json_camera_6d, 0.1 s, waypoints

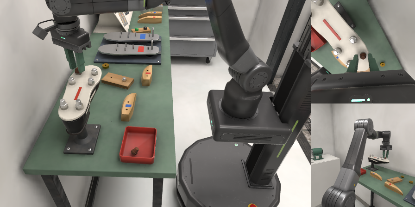R -249 -117 772, -1 76 65, -86 -34 38, 27. Base. Camera 595, 2 -76 -65
{"arm": {"position": [-0.249, -0.117, 0.772], "rotation": [-0.510, 0.554, -0.658, -0.860, -0.342, 0.379], "gripper": 0.027}, "base": [0.000, 0.000, 0.000]}

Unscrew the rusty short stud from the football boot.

{"arm": {"position": [-0.248, -0.112, 0.776], "rotation": [-0.521, 0.548, -0.654, -0.853, -0.349, 0.387], "gripper": 0.027}, "base": [0.000, 0.000, 0.000]}
